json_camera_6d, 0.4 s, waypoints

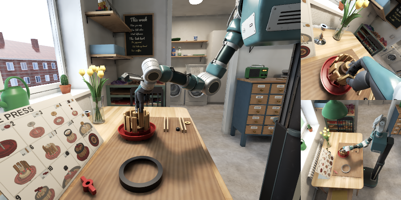R -48 46 702, -1 96 27, -36 -26 90, 4, tips 14 36 124, 24 55 125, 6 56 125, -10 43 56, -22 42 51. Base. Camera 1136, -1 -97 -24
{"arm": {"position": [-0.048, 0.046, 0.702], "rotation": [-0.934, 0.088, -0.345, -0.356, -0.256, 0.899], "gripper": 0.004, "thumb": [0.014, 0.036, 0.124], "index": [0.024, 0.055, 0.125], "middle": [0.006, 0.056, 0.125], "ring": [-0.010, 0.043, 0.056], "little": [-0.022, 0.042, 0.051]}, "base": [0.000, 0.000, 0.000]}

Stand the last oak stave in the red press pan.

{"arm": {"position": [-0.048, 0.050, 0.704], "rotation": [-0.934, 0.085, -0.346, -0.356, -0.260, 0.898], "gripper": 0.000, "thumb": [0.019, 0.064, 0.112], "index": [0.020, 0.039, 0.119], "middle": [0.005, 0.043, 0.118], "ring": [-0.010, 0.043, 0.056], "little": [-0.021, 0.041, 0.051]}, "base": [0.000, 0.000, 0.000]}
